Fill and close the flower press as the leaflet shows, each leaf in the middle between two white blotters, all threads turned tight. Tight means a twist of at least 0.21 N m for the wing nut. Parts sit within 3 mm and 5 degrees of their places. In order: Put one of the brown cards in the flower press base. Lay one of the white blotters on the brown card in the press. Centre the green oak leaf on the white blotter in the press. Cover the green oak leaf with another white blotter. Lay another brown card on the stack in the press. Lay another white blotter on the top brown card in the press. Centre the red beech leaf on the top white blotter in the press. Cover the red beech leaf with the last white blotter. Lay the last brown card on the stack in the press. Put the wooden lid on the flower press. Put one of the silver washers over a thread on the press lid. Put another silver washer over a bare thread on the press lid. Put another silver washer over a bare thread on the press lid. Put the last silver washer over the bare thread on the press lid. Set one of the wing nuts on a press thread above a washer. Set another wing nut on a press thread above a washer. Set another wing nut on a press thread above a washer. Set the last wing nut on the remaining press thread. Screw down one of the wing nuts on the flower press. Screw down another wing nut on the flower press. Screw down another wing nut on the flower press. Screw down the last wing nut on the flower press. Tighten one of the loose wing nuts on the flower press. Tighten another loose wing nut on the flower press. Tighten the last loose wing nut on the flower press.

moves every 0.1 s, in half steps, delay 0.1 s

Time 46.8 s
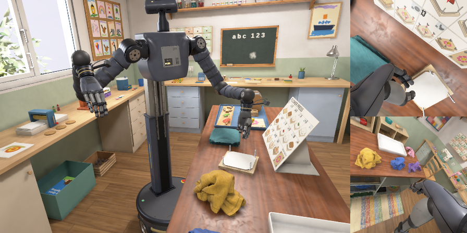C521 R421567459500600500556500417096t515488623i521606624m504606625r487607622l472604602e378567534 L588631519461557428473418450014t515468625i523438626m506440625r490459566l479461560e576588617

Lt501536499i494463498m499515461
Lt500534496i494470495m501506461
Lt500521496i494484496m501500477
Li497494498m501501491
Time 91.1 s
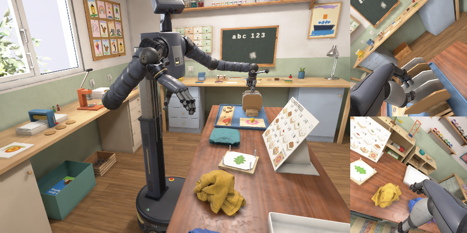C521 R500567451500600500590500457096t515488623i521606624m504606625r487607622l472604602e425568493 L657613692500600500473500404014t515468624i524439625m506439625r490460566l478461560e573556692

hold
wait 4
L502502500
hold
hold
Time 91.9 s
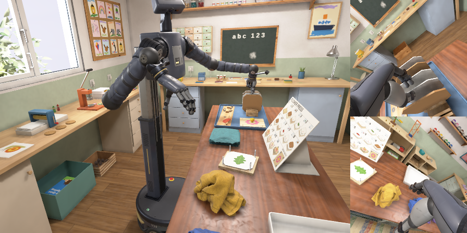C521 R501567451500600500590500457096t515488623i521606624m504606625r487607622l472604602e425568493 L657614692500600500473500404014t515468624i524439625m506439625r490460566l478461560e573557691

hold
B500500496
B500500484
B500500467
R498504498 L502502496 B500500450
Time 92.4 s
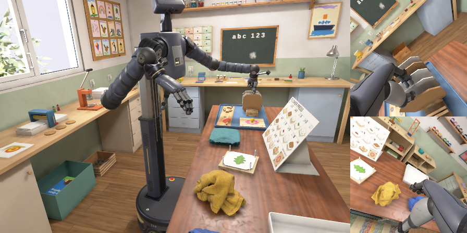C521 R496567450500600500589500454096t515488623i521606624m504606625r487607622l472604602e424568494 L660614687500600500470500404014t515468624i524439625m506439625r490460566l478461560e574557690

L501500494 B500500439
B500500433
R498502500 L500502498 B500500432
B499500436
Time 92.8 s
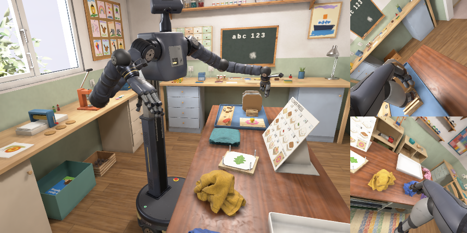C521 R468568449500600500579500439096t515488623i521606624m504606625r487607622l472604602e406568505 L672614651500600500453500411014t515468624i524439625m506439625r490460566l478461560e588557672

B499500445
B500500458
L500502504 B501500474
R504502500 L502504504
